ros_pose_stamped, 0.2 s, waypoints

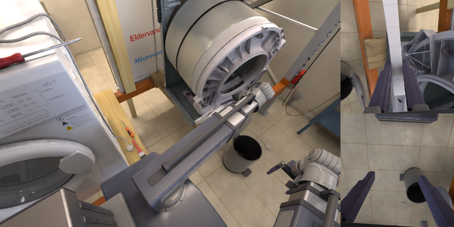R 468 -61 906, 0 0 -100, 5 100 0, 80. L 553 345 942, -7 52 -85, -4 85 53, 18. Camera 2 62 1597, 34 50 -80, 83 -56 0
right_pose: {position: {x: 0.4684, y: -0.0605, z: 0.9062}, orientation: {x: 0.024, y: 1.000, z: -0.001, w: 0.001}}
right_gripper: {position: 0.0800}
left_pose: {position: {x: 0.5525, y: 0.3447, z: 0.9417}, orientation: {x: 0.027, y: -0.961, z: -0.272, w: 0.027}}
left_gripper: {position: 0.0177}

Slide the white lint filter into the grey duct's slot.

right_pose: {position: {x: 0.4682, y: -0.0604, z: 0.9060}, orientation: {x: 0.024, y: 1.000, z: -0.001, w: 0.000}}
left_pose: {position: {x: 0.6094, y: 0.3387, z: 0.9419}, orientation: {x: 0.006, y: -0.962, z: -0.272, w: 0.005}}
left_gripper: {position: 0.0123}
